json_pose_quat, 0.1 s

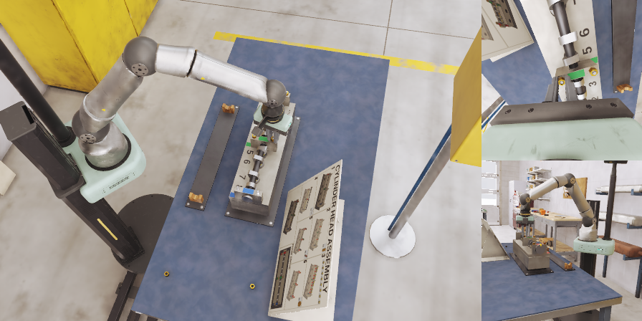R 506 -346 182, 0 0 -100, -47 88 0, 12. Base. Camera 64 -971 1347, 23 46 -86, 83 -55 -7
{"arm": {"position": [0.506, -0.346, 0.182], "rotation": [0.001, 0.242, -0.970, 0.000], "gripper": 0.012}, "base": [0.000, 0.000, 0.000]}

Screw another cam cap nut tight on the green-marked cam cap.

{"arm": {"position": [0.507, -0.346, 0.182], "rotation": [0.001, -0.002, -1.000, 0.000], "gripper": 0.000}}
